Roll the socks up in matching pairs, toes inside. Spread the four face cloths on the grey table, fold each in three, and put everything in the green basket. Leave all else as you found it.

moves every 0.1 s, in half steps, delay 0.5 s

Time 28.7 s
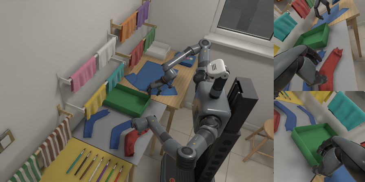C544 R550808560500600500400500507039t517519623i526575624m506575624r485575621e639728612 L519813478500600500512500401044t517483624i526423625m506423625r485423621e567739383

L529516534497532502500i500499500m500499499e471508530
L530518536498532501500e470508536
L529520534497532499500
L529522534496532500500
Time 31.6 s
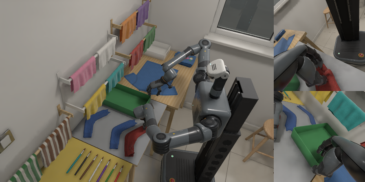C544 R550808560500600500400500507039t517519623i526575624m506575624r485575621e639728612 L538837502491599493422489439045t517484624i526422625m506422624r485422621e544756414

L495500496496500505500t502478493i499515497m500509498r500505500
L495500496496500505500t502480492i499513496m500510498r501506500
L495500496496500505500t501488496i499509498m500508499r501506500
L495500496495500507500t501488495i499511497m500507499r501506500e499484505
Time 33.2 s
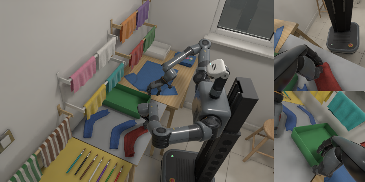C544 R550808560500600500400500507039t517519623i526575624m506575624r485575621e639728612 L534837499471593478427464443000t518455619i525441624m506441623r487443621e543749418

hold
L498496497504500495500i499518493
L495490496509500488500
L494488497510500485500m500509497r500501500
L495488496510500485500
L495488496511500487500t503479490
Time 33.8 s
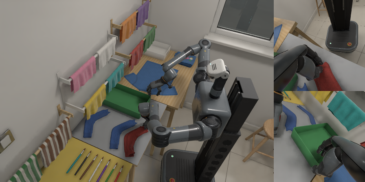C544 R550808560500600500400500507039t517519623i526575624m506575624r485575621e639728612 L534837499471593477427463443000t518455619i525441624m506441624r487445621e543748419

L493488495513500486500i498518492m500509496r500501500
L492488493517500481500
L492490493518500476500t503479489i498519492m500510496r500501500
L491490492518500476500
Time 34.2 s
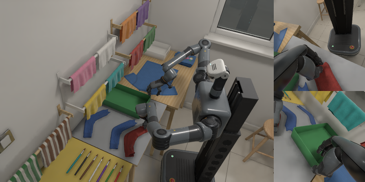C544 R550808560500600500400500507039t517519623i526575624m506575624r485575621e639728612 L533834498480597484424475441000t518455620i525441624m506441624r487446621e544750415

L490492494518500476500e504520491
L490494494520500475500t503478489
L491494492519500473500
L491496492517500474500
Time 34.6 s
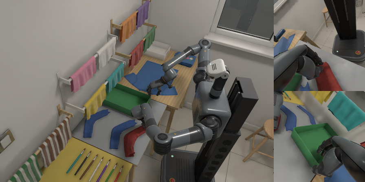C544 R550808560500600500400500507039t517519623i526575624m506575624r485575621e639728612 L532832497494600496421493439000t518454620i525441624m506441624r487447621e546754410

L489498493518500476500i498520492m500511495r500501500
L489500493518500476500
L492502493517500478500
L492504493516500479500t504477488r500501500
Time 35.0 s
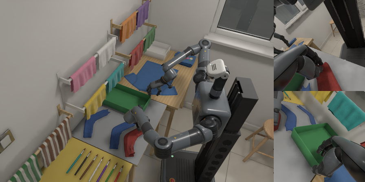C544 R550808560500600500400500507039t517519623i526575624m506575624r485575621e639728612 L531830496514598511422517440000t517454620i525441625m506441625r487447621e547760408

L491504492516500479500i498520491m500511495
L492504493516500477500e508546514
L492502493516500477500e512554516
L492504493516500479500e511550519
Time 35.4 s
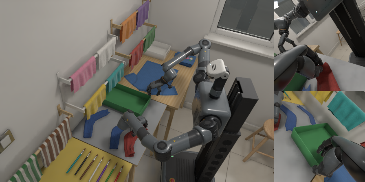C544 R550808560500600500400500507039t517519623i526575624m506575624r485575621e639728612 L529830495531592524427539444000t517454620i524442625m506441625r487448621e547768409

L492504493516500479500m500512494
L493504495517500478500
L493504495516500479500
L495504496509500488500e506522518
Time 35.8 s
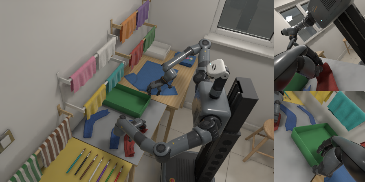C544 R550808560500600500400500507039t517519623i526575624m506575624r485575621e639728612 L528830494546581536436558450000t517454620i524442625m506441625r487448621e549777412

hold
hold
hold
hold
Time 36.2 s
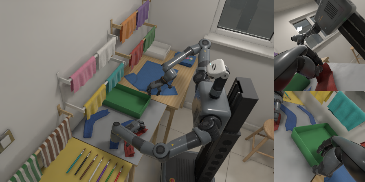C544 R550808560500600500400500507039t517519623i526575624m506575624r485575621e639728612 L526830493558567546447574459000t517454620i524442625m506441625r487449621e550785418

L500500500
hold
hold
hold
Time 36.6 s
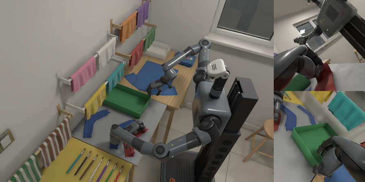C544 R550808560500600500400500507039t517519623i526575624m506575624r485575621e639728612 L526830493559567546447574459000t517453620i524442625m506441625r487449621e550786419

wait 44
L493504495497500502500
L485508490494500506500
L483508491495500507500
L486506492495500507500
L493504495493500508500
L496500498495500507500
L500498500496500505500t503485493i499514494m500509496r500498500
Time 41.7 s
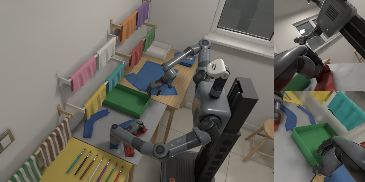C544 R550808560500600500400500507039t517519623i526575624m506575624r485575621e639728612 L525831491557569544446572458000t516453620i524443625m506441625r487449621e550785420

L504498502t501500500i500505498m500504498r500495500
L505496504497500502500t501514503i500495500m500497499r499489500
L507494505498500504500t501512503i500498500m500500499r499494500
L507492505t501518503i501492500m500494499r499491500
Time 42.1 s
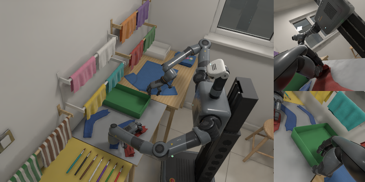C544 R550808560500600500400500507039t517519623i526575624m506575624r485575621e639728612 L522832490554573542442568455000t516453620i524443625m506441625r487449621e549784419

L506490503499500503500t500508501i500497500m500498500r500498500
L501486502496500505500t500508500i501493500m500493500r499493500
L499482498493500508500t499501500i500498500m500498500r500498500
L496478498493500508500t500506500i501493500m500493500r499493500
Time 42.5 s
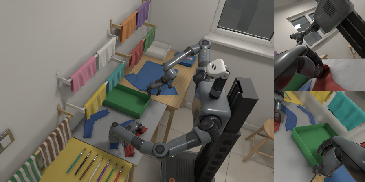C544 R550808560500600500400500507039t517519623i526575624m506575624r485575621e639728612 L523832491552576540441565453002t517460622i525442624m506440625r486442621e549783417

L496478498493500508500t500502500i500498500m500498500r500497500
L496480498493500511500t500507500i501493500m500493500r499492500e497472483
L499484498493500511500t500502500i500498500m500498500r500498500
L503490501489500513500t500507500i501493500m500493500r499493500
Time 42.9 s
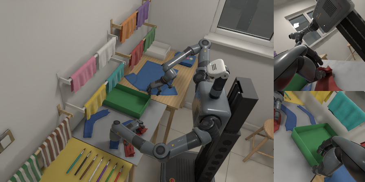C544 R550808560500600500400500507039t517519623i526575624m506575624r485575621e639728612 L524829491549578538438562452020t517472624i525435624m506435624r486436621e549781415

L505496504487500517500t500502500i500498500m500499500r500499500
L507498508486500520500t500507500i501493500m500494500r499494500
L509498508484500521500t500502500i500499500m500499500r500499500
L512498509484500521500t500507500i501494500m500493500r499493500
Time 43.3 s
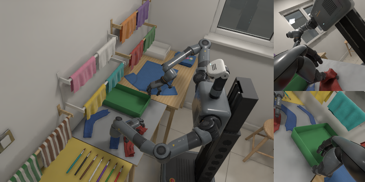C544 R550808560500600500400500507039t517519623i526575624m506575624r485575621e639728612 L523825491543584534434554449030t517477624i526430624m506430624r485429621e549776411

L510500510486498520500t500502500i500499500m500498500r500498500
L511500512485500518500t500507500i501493500m500493500r499493500
L510500510485500518500t500507500i501492500m500493500r499493500
L510502510484500521500t500507500m500493500
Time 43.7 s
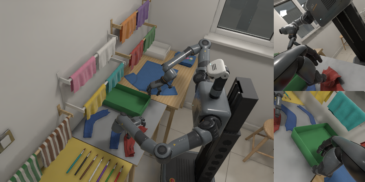C544 R550808560500600500400500507039t517519623i526575624m506575624r485575621e639728612 L524825492531592524427540444041t517482624i526424625m506425625r485425621e549772408

L512504509485500522500
L513506511485500522500i500499500e495474503
L512510509483500522500
L510514510483500522500
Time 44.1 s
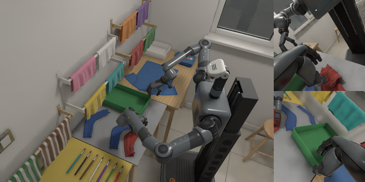C544 R550808560500600500400500507039t517519623i526575624m506575624r485575621e639728612 L526825493517598513423521440051t517487624i527420625m506420625r484419621e548767407

L510514510486500520500
L506506506493500511500
L503502501498500504500
hold
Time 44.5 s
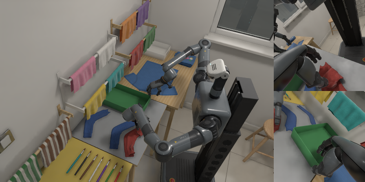C544 R550808560500600500400500507039t517519623i526575624m506575624r485575621e639728612 L528827495499600499421498438062t517492624i527414625m506414625r484414621e547762408

L500500500
L501502502t500498500i500502500m500502500r500502500
L503510501t500495500i500503500m500501500
L504520500t500498500m500502500
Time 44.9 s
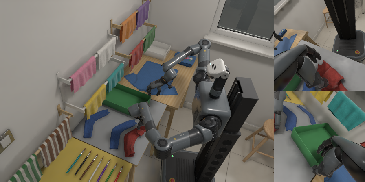C544 R550808560500600500400500507039t517519623i526575624m506575624r485575621e639728612 L529828497489599492422486439062t517493624i527414625m506414625r484414621e546761409

L504522500498500501500t500496500i500503500r500502500
L503520501t501488499i499507500m500505500r500504500
L504518502t500497500i500503500
L504516502t500493500i500505500r500505500
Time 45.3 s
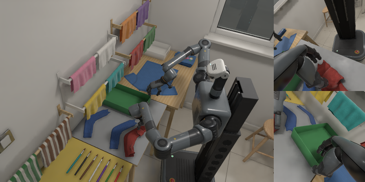C544 R550808560500600500400500507039t517519623i526575624m506575624r485575621e639728612 L529829497489599492422486439061t517492624i527415625m506415625r484415621e546761409

L503514501t500502500i500501500r500502500
L502510499t500497500i500502500m500501500r500505500
L500506500499500503500t501489498i499507499m500504499r501506500
L500504500t500501500i500501500m500501500r500503500
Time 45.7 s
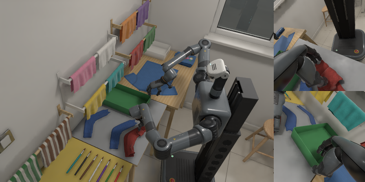C544 R550808560500600500400500507039t517519623i526575624m506575624r485575621e639728612 L530834497489599491422485439046t517483623i526421625m506419625r484419621e546763410

Lt500493499i500505500m500503500r500504500
Lt499503501i500500501r500501500
Lm500501500r500503500
L499502498498500501500t500496500i500503500m500502500r500504500
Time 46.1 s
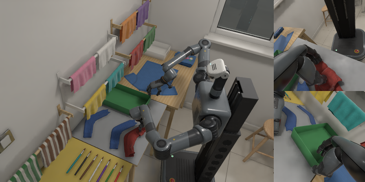C544 R550808560500600500400500507039t517519623i526575624m506575624r485575621e639728612 L530836497488599491422485439042t517480623i526424624m506421624r485424621e546764410

L498504497498500504500t500499500i500501500m500505500r500501500
L496504498498500504500t500494499i500504499m500502500r500503500
L495502496498500504500t500500501i500501500m500501500r500501500
L495502496498500504500t500498500i500503500m500505500r500503500
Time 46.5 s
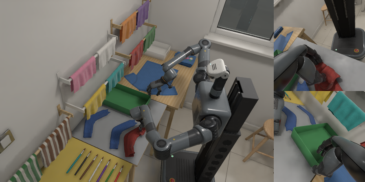C544 R550808560500600500400500507039t517519623i526575624m506575624r485575621e639728612 L530836497488599491422485439037t517479623i526427625m506423624r485427621e546764410

L495502496498500504500m500505500
L495502496498500504500t500497500i500503501m500505500r500504500
L495502496498500504500t500499500i500500501
L495504496498500504500t500492498i500502499m500502499r500504500
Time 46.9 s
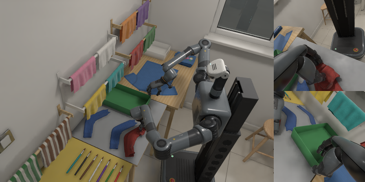C544 R550808560500600500400500507039t517519623i526575624m506575624r485575621e639728612 L530837497486598489422482439030t517475623i526430624m506427624r485430621e546764410

L495504496496500505500t500499500i500502500m500502500
L495504496494500506500t500497500i500504500m500505500r500504500
L496502498493500508500t500499501i500501501m500504501
L496502498493500508500t500497500i500503500m500504500r500504500e495484507
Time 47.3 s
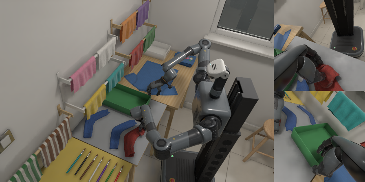C544 R550808560500600500400500507039t517519623i526575624m506575624r485575621e639728612 L529836496484598488423479440025t517474623i525434624m506431624r486433621e546763410

L495504496493500508500t500497500i500502501m500505500
L495504496493500508500t500496499i500501500m500502499r500504500
L498502497493500508500t501486496i500505499m500504499r500504500
L498502497495500507500t500497500i500502500m500504500r500505500
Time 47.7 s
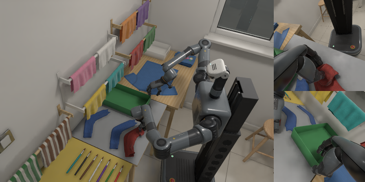C544 R550808560500600500400500507039t517519623i526575624m506575624r485575621e639728612 L528837495479596484424473441017t517470623i525438624m506436625r486438621e546762411

L499502498495500507500t500499501i500502501r501506500
L500502500495500507500t500501502m500504501r501506500
L500502500496500505500t500498501i500503501m500505500r501506500
Lt500496500i500503501m500505500r500506499
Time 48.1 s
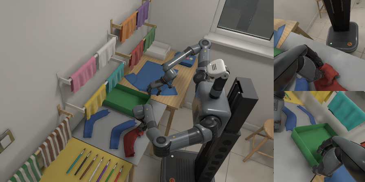C544 R550808560500600500400500507039t517519623i526575624m506575624r485575621e639728612 L527837494473594479426466442008t517465622i525442624m506439624r486442621e545760412

Lt500494500i500504501m500506500
Lt500493499i499506499m500506499
Lt500497499m500507499
Lt502483494i499509496m500506497
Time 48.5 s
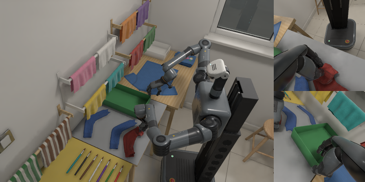C544 R550808560500600500400500507039t517519623i526575624m506575624r485575621e639728612 L527837494469592476428461443004t517464624i524445624m506443625r487448621e545759413

Lt504470488i499516493m500509495
Lt505460481i498521490m500511493
hold
hold
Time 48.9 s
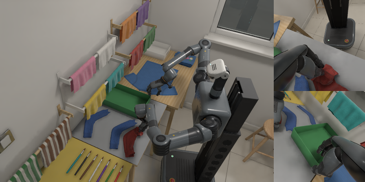C544 R550808560500600500400500507039t517519623i526575624m506575624r485575621e639728612 L526837494469592475428460443000t516465625i524448625m506448626r487453621e545759413

hold
hold
hold
hold
